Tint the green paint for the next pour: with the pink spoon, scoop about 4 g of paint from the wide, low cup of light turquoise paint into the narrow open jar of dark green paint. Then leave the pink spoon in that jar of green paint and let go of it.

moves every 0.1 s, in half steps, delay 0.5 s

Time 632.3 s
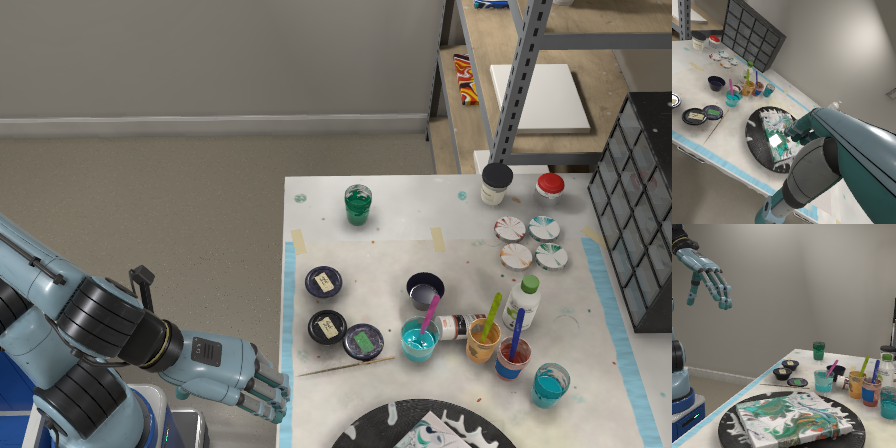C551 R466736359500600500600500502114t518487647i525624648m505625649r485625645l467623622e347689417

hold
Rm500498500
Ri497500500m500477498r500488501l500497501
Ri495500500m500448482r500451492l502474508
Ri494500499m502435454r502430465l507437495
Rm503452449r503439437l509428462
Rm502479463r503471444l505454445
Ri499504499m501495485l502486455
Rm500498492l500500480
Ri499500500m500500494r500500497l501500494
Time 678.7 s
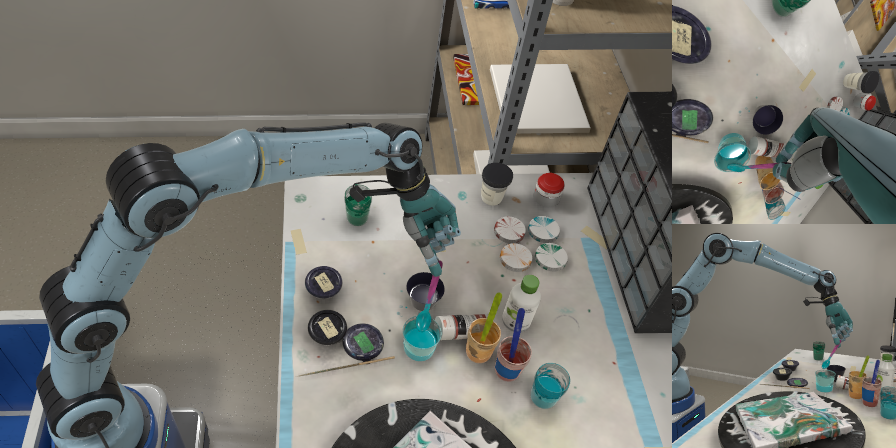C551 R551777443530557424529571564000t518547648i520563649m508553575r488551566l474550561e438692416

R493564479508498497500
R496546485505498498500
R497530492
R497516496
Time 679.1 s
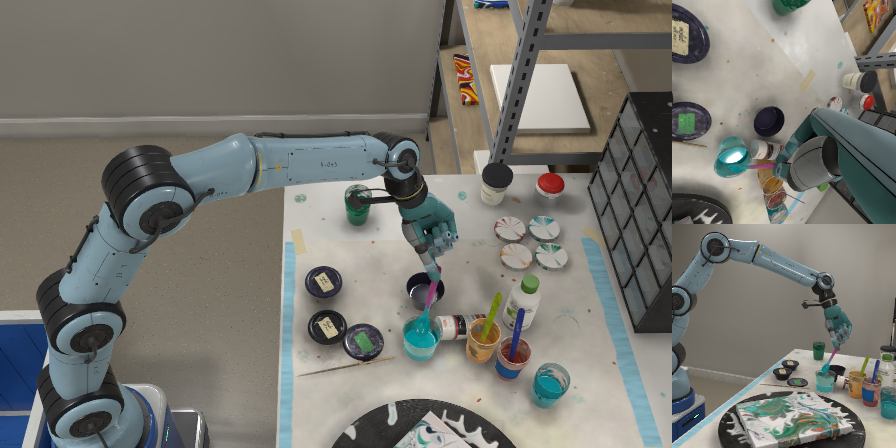C551 R551780442531560426530568567000t518547648i520563649m508553575r488551566l474550561e436691413

R496506504493498501500
R491506531457482510500
R481506560414462520500
R468496569380450521500
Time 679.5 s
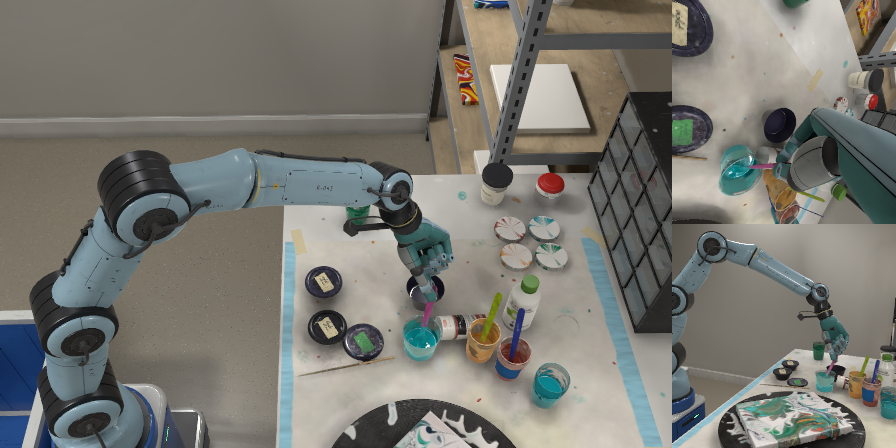C551 R550793437533565431531561573000t518547648i520563649m508553575r488551566l474550561e436691411

R460476558375448513500
R464462540411462504500
R479462525453478501500
R490472511
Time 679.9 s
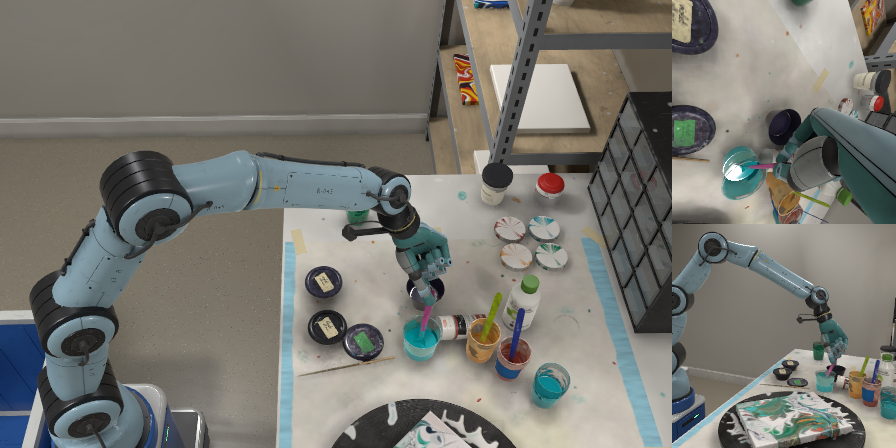C551 R549794438534561429528566570000t518547648i520563649m508553575r488551566l474550561e437692413

hold
hold
R500498500498500499500
hold
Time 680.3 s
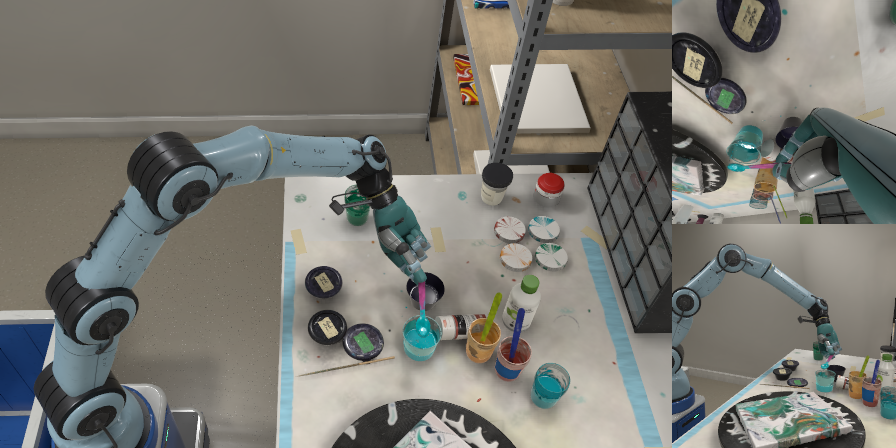C551 R544790447554512417507598519000t518547648i520563649m508553575r488551566l474550561e441700431

R500500500
hold
hold
hold
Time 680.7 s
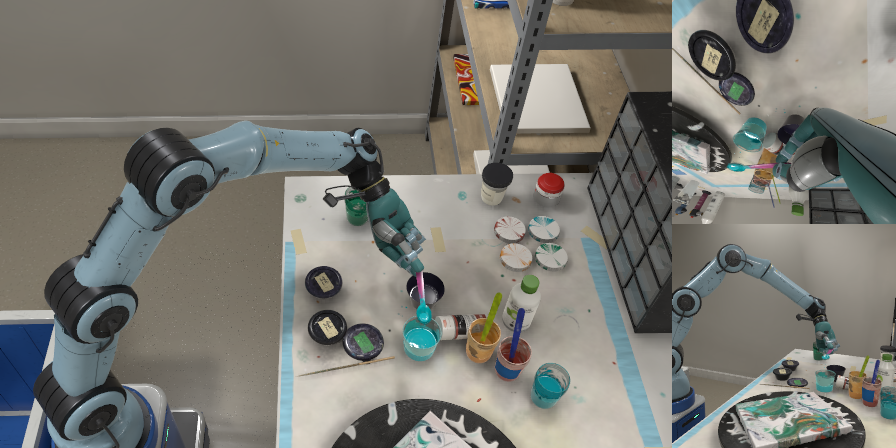C551 R543787449557506418506599512000t518547648i520563649m508553575r488551566l474550561e440700432

hold
hold
hold
hold
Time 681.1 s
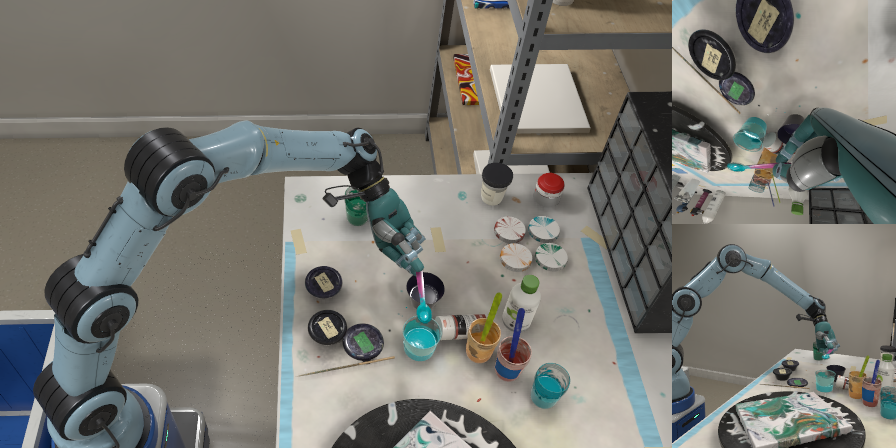C551 R543786449557506418507599512000t518547648i520563649m508553575r488551566l474550561e440700433

hold
hold
hold
R496498509500498500500
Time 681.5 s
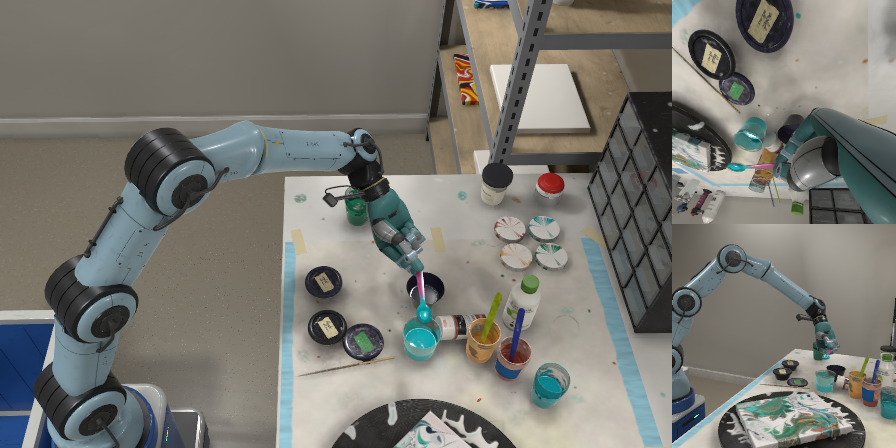C551 R543787449557506418507599511000t518547648i520563649m508553575r488551566l474550561e440700433

R488498519500494500500
R474496538500488500500
R462496555500484500500
R451494572500480500500
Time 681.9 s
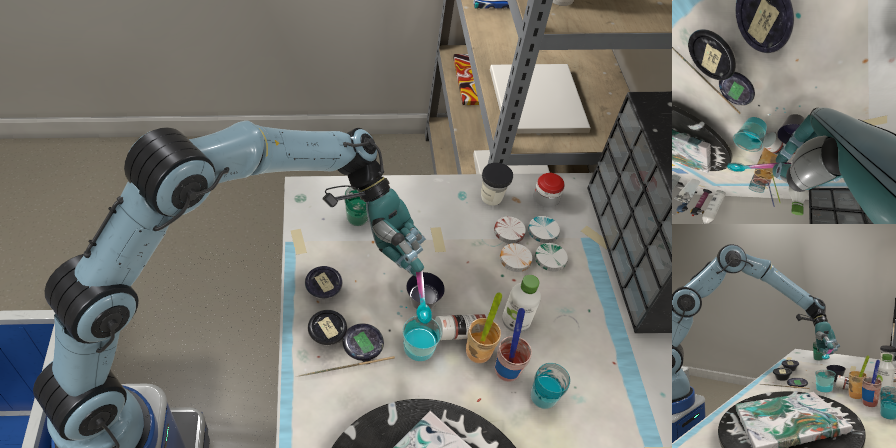C551 R543787449557506418507599511000t518547648i520563649m508553575r488551566l474550561e440700433

R445494580500478500500
R443494583500478500500
R440494584500476500500
R442494585500476500500
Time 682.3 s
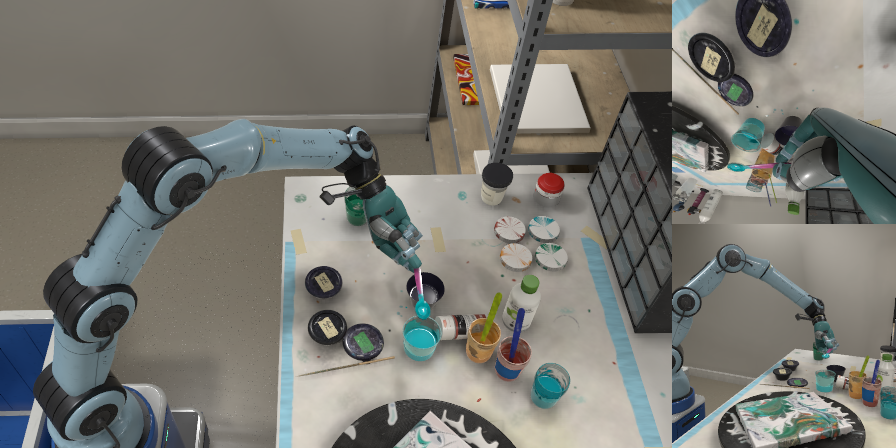C551 R542786451558506419506599512000t518547648i520563649m508553575r488551566l474550561e438700433

R441492582500476500500
R443492583500476500500
R442492580499474502500
R441492582499474502500
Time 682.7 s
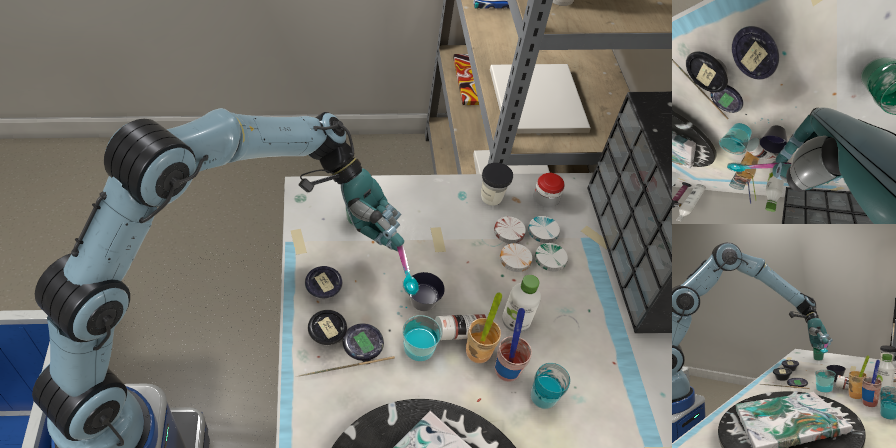C551 R533785466569505428505599512000t518547648i520563649m508553575r488551566l474550561e431698436

R442492580502474501500
R441494582502474501500
R442494580500474500500
R441494582500474500500
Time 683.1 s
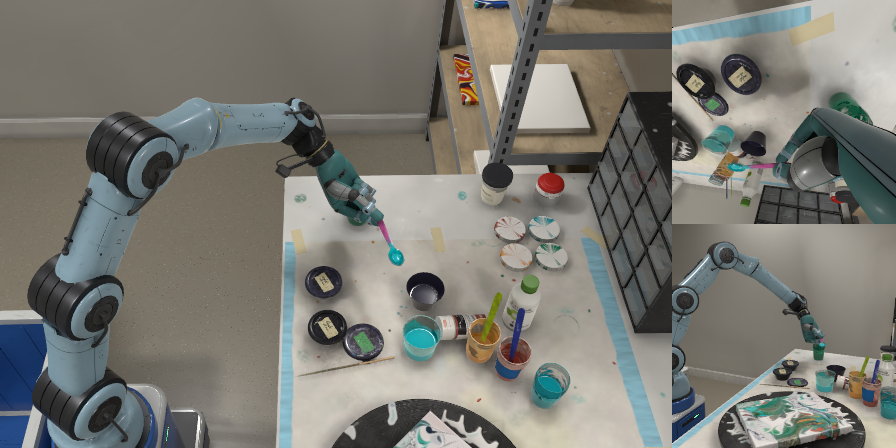C551 R523784481579505439503599513000t518547648i520563649m508553575r488551566l474550561e425697438

R442492580500474500500
R442492580500472500500
R443492579500472500500
R447492574500474500500
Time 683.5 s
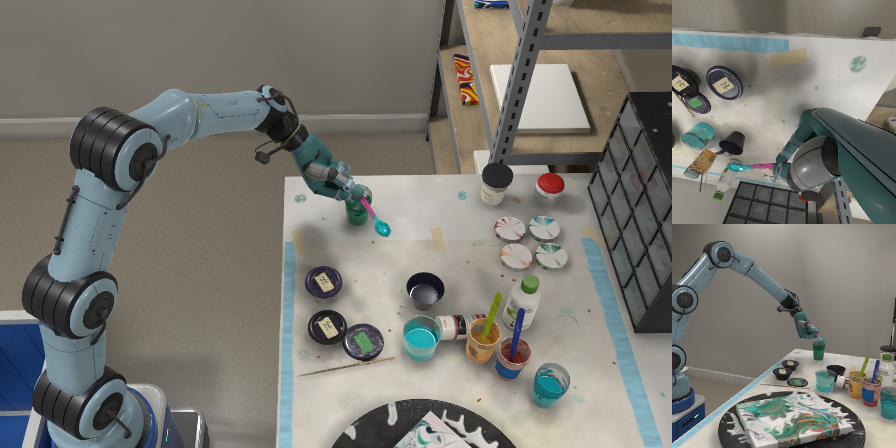C551 R513783496587506452501599513000t518547648i520563649m508553575r488551566l474550561e418696440

R453492566500478500500
R467494548500484500500
R477496533500488500500
hold
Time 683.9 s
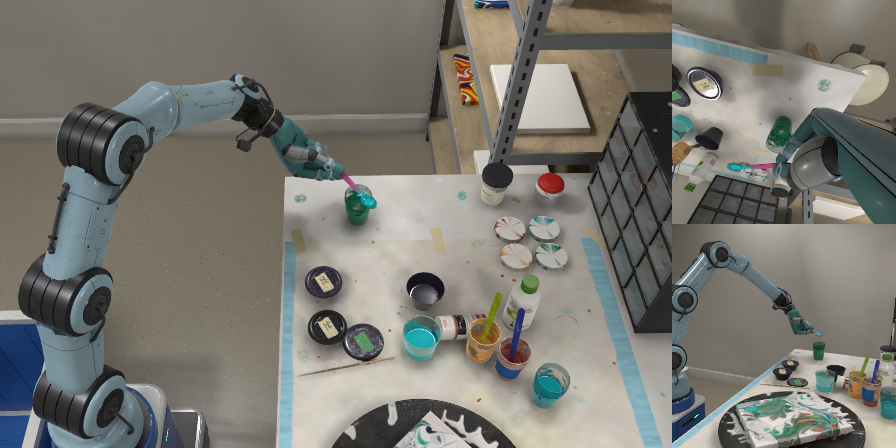C551 R505782509593506464499599513000t518547648i520563649m508553575r488551566l474550561e413695443

R496500507
R499500502
hold
hold
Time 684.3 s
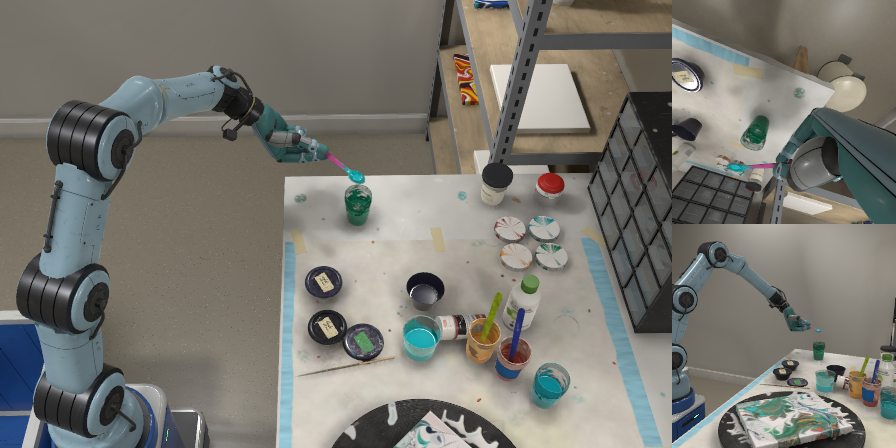C551 R495780523598506479497599513000t518547648i520563649m508553575r488551566l474550561e409696445

R501498498506500505500
R501496498513500513500
R504492497521500524500
R506488496528500530500
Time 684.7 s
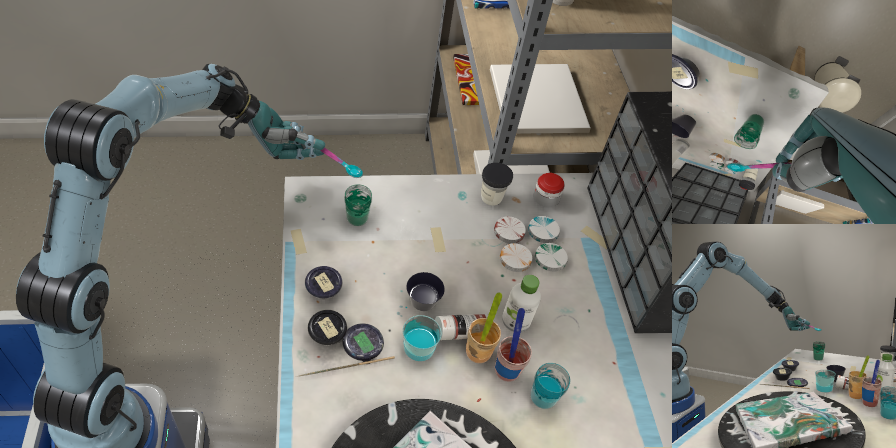C551 R494780526598506482497599512000t518547648i520563649m508553575r488551566l474550561e408696445

R511484492530500533500
R512482490531500536500
R514482485531498536500
R517482484533498537500
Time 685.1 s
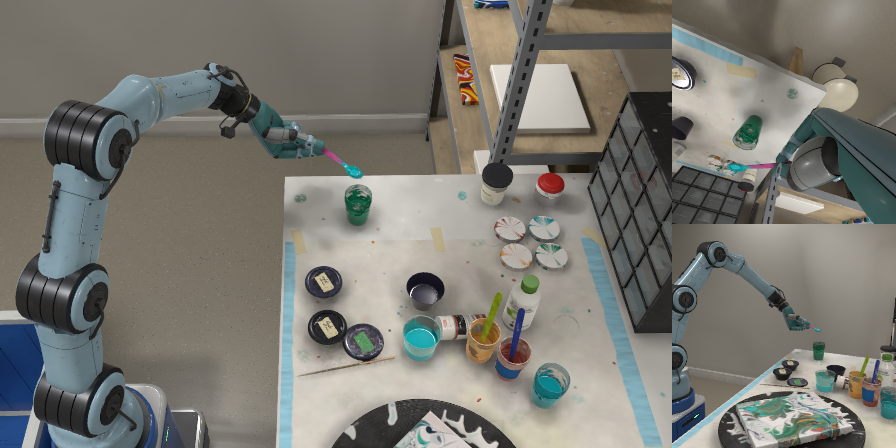C551 R494780526598509482494599515000t518547648i520563649m508553575r488551566l474550561e408695444

R521482481533500537500
R523480480533500537500
R525478477531500536500
R529472474531500536500
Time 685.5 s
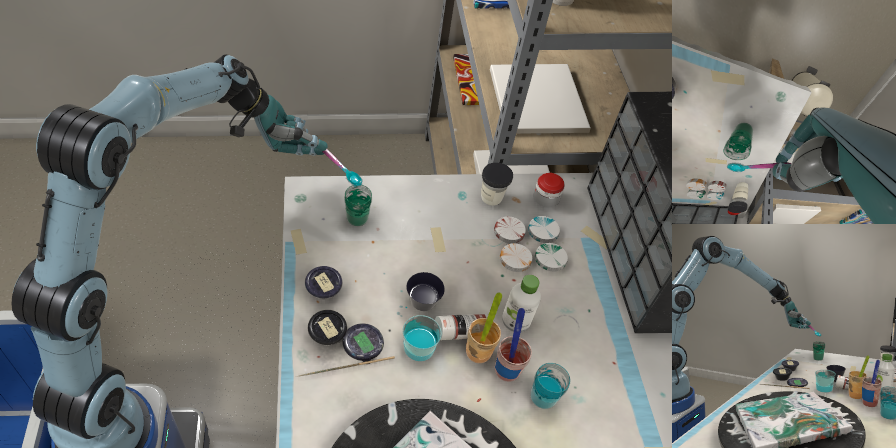C551 R495779525594530486476592532000t518547648i520563649m508553575r488551566l474550561e409690436

R531472473531500536500
R533474470533500537500
R536486469533500537500
R537502467532500534500
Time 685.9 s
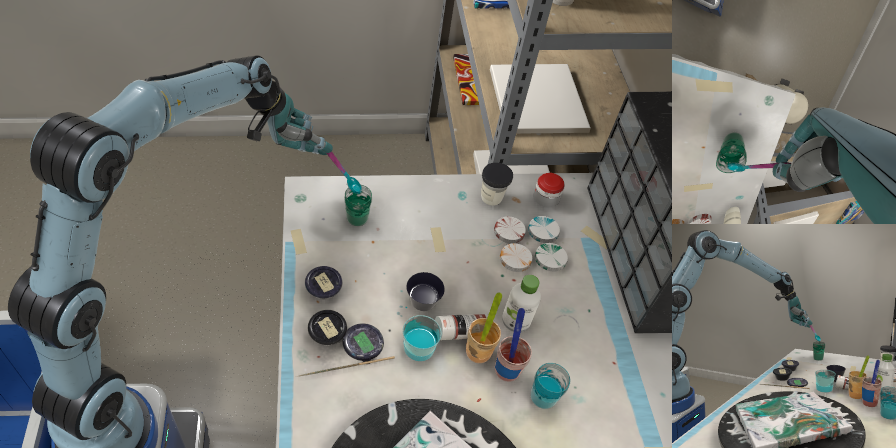C551 R497778523587549493459579546000t518547648i520563649m508553575r488551566l474550561e411687426

R531528473524500528500
R523546480518500518500
R513556488
R506554492
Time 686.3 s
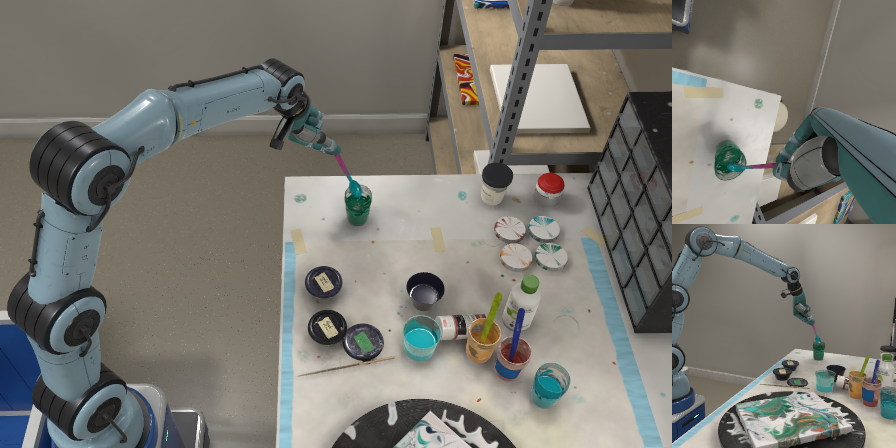C551 R502773518573569505443555561000t518547648i520563649m508553575r488551566l474550561e414685419

R502544496498500499500
R501540498496500498500
R500530500497500496500
R500522500497500496500
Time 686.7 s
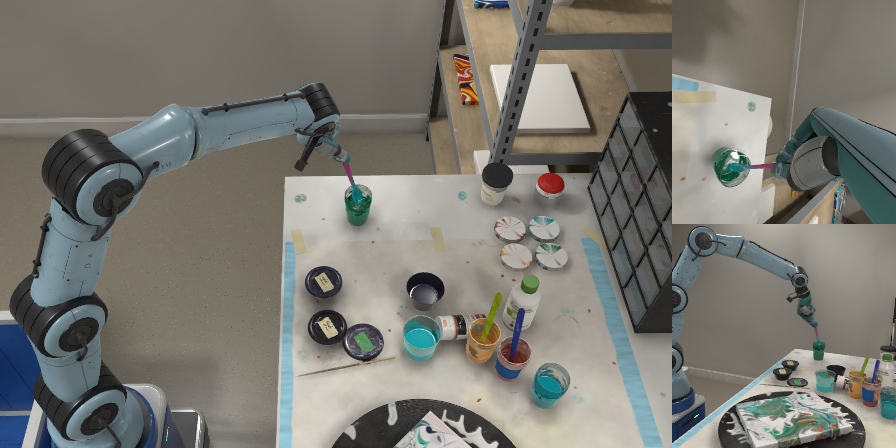C551 R507777514560578517435534568000t518547648i520563649m508553575r488551566l474550561e419685416

hold
hold
hold
hold
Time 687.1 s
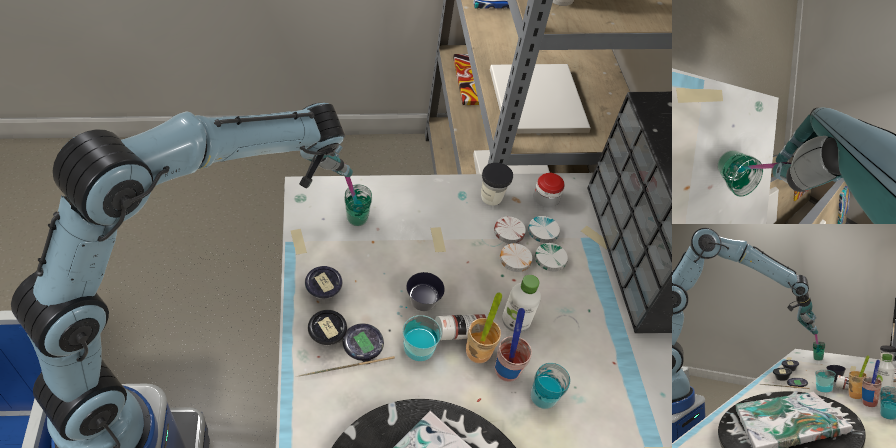C551 R508785513559579518435533568000t518547648i520563649m508553575r488551566l474550561e421687418

Rt502508498i501494498
Rt501504499i500496499
R500502500t500501500i500499500
Rt500499500i500500499
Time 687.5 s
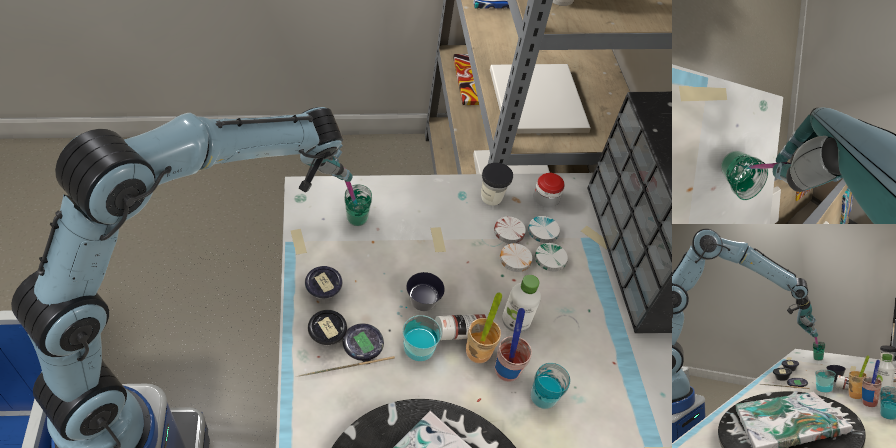C551 R508788513560578517435535568000t518547648i520563649m508553575r488551566l474550561e422687418

Rt500499500
Rt500499500i500501500
Rt500499499i500502500
R497496501t500497499i499503500
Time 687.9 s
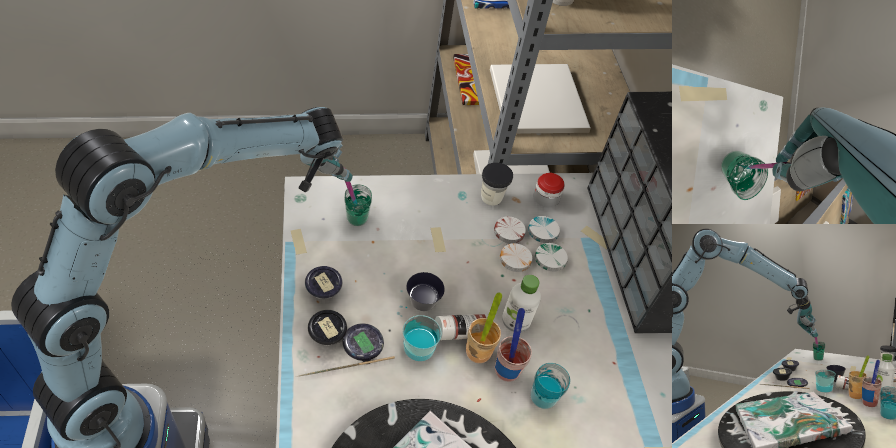C551 R508788513560578517435535568000t518547648i520563649m508553575r488551566l474550561e422687418

R495490502t500494500i499507500m500500502r500499502l500499502
R489478504t500490500i499510500m500496505r500496504l501497506
R483464507t500489501i499512501m500500506r500498507l501498504
R473446509t500488500i499513500m500497507r500499504l501498506
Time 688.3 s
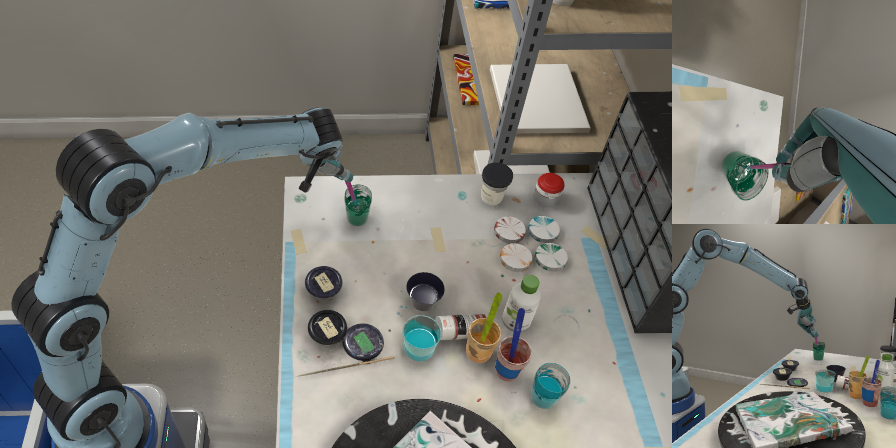C551 R508788513560578517435535568000t518545648i520564649m508553575r488551566l474550561e422688418

R465430507t500488500i499512500m500501508r500500503l501499505
R455420500t500488500i499512500r500500502
R447420489t500488500i500512500m500501504r500500502
R441422475i500509500m500500502r500500502l500500501
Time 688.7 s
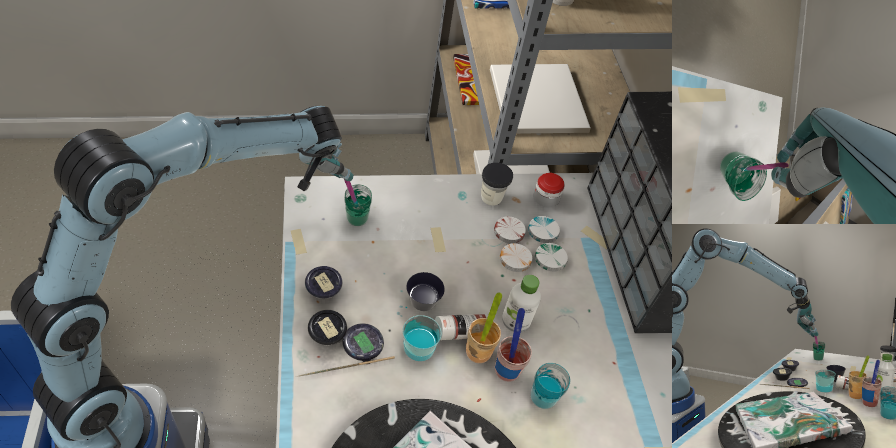C551 R507787513560578517435535568004t518540648i519570649m508553577r488550568l474549563e421687418

R438426462r500500502l500500501
R438432453r500500502
R441442448r500500503
R448452452
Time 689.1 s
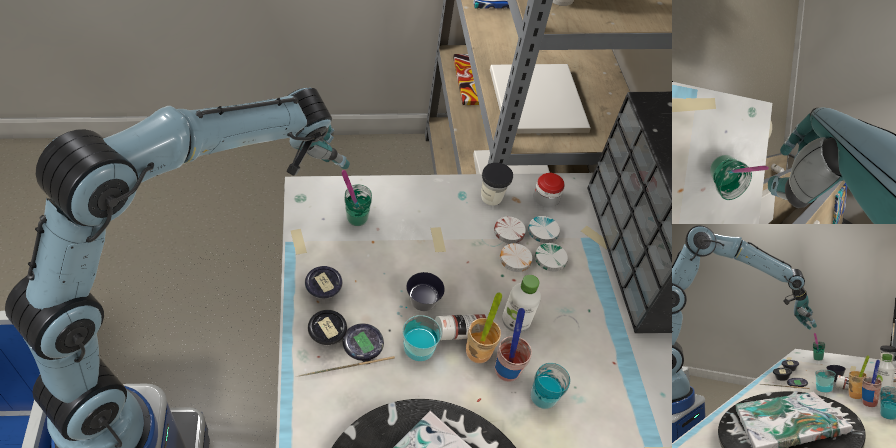C551 R502776514560578517436535568025t518525648i518586649m508551586r488548574l475547569e415684415

R461466462
R474478476
hold
hold
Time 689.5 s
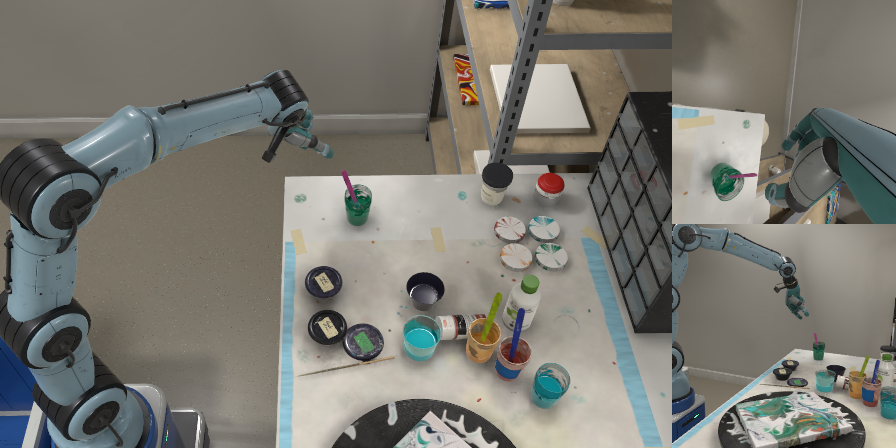C551 R493765510560578517436535568037t518517648i518594649m508551588r488548576l474546571e405680405

hold
hold
hold
hold
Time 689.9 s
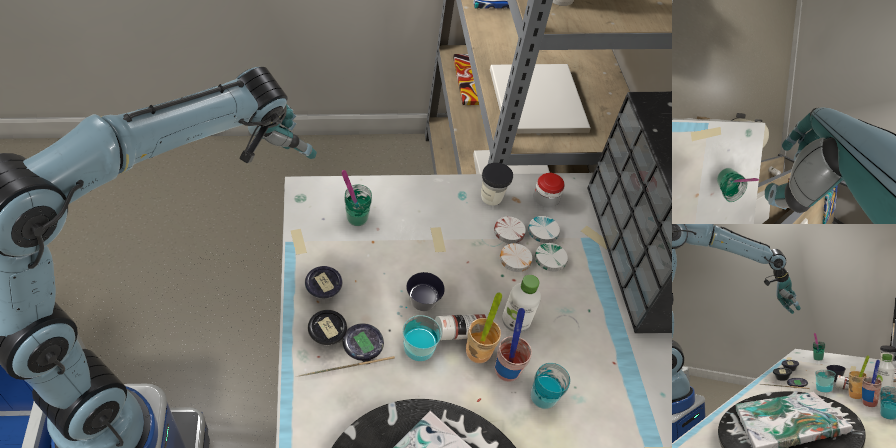C551 R484756502560578517435535568038t518517648i518594649m508551588r488548578l474547571e397678397

hold
hold
hold
hold
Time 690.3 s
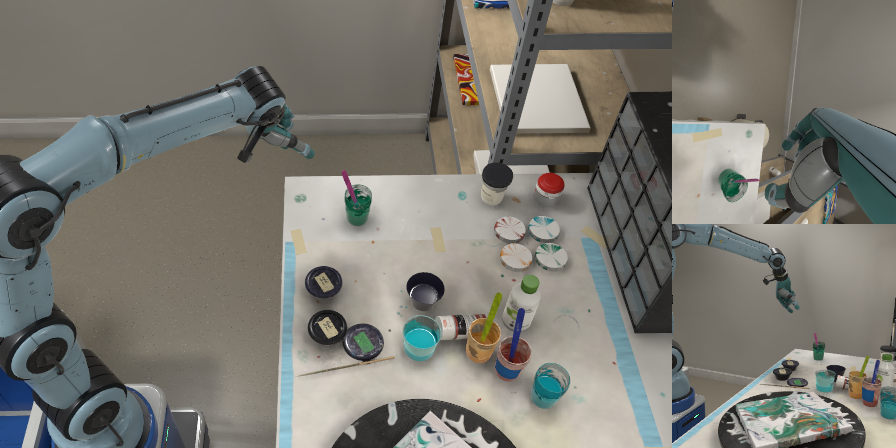C551 R483756501560578517435535568038t518517648i518594649m508551588r488548578l474547571e397678397

hold
hold
hold
hold
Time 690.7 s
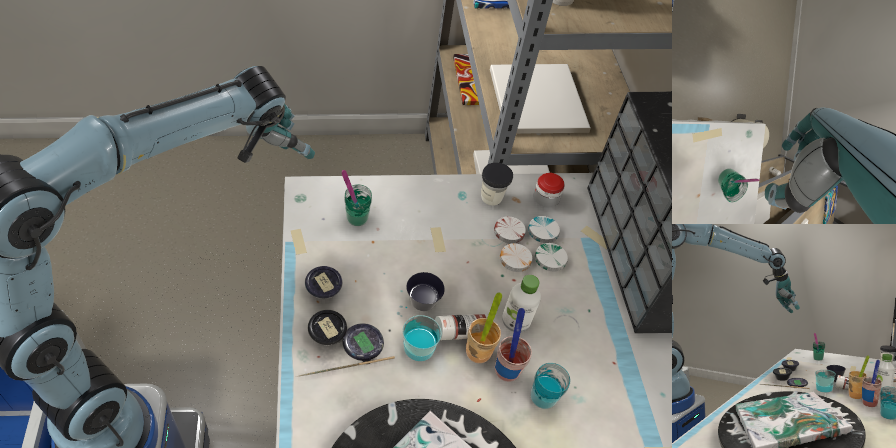C551 R483756501560578517435535568038t518517648i518594649m508551588r488548578l474547571e397678397

hold
hold
hold
hold
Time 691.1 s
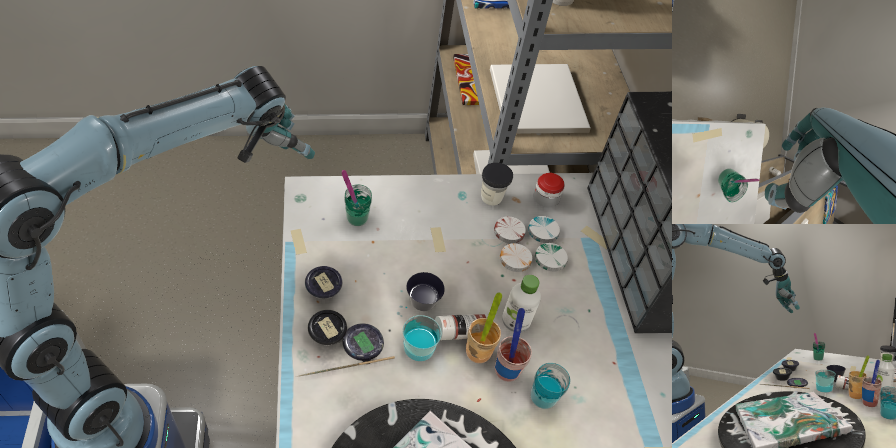C551 R483756501560578517435535568038t518517648i518594649m508551588r488548578l474547571e397678397

hold
hold
hold
hold
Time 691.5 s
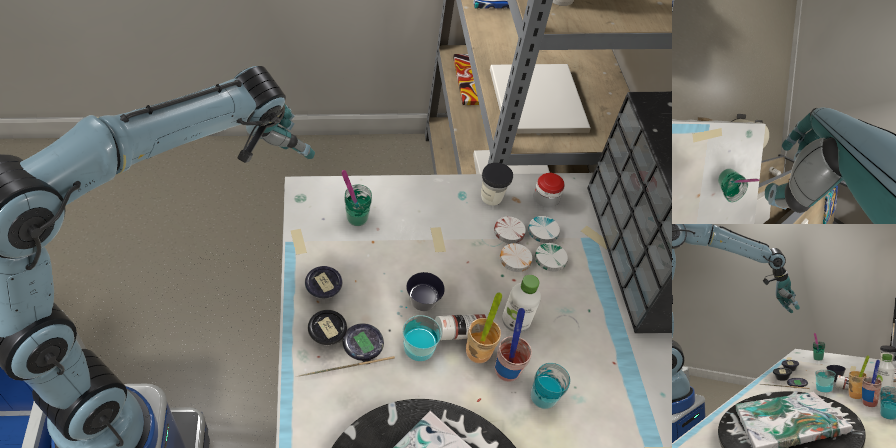C551 R483756501560578517435535568038t518517648i518594649m508551588r488548578l474547571e397678397

done
